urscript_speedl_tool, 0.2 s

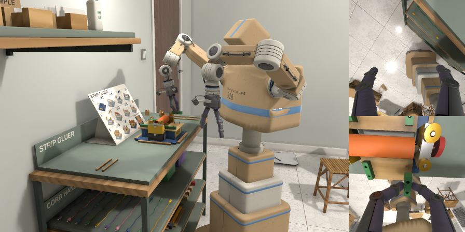R 8 394 1702, 25 97 -7, 29 -1 96, 10, tips 0 -12 146, 0 15 146. L 148 359 1205, 0 100 0, -42 0 91, 126, tips 0 75 146, 0 -74 147. Base. Camera 1354, 0 24 97, 100 1 0

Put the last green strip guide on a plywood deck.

speedl(in_tool([0.023, 0.000, 0.072, 0.00, 0.00, 0.00]), a=5) # right
rq_move(255) # right
set_thumb([0.000, 0.000, 0.000]) # right
set_index([0.000, 0.000, 0.000]) # right
speedl(in_tool([0.002, 0.000, 0.001, 0.00, 0.00, 0.00]), a=5) # left
rq_move(0) # left
set_thumb([0.000, 0.000, 0.000]) # left
set_index([0.000, 0.000, 0.000]) # left
set_base([0.000, 0.000, 0.00])
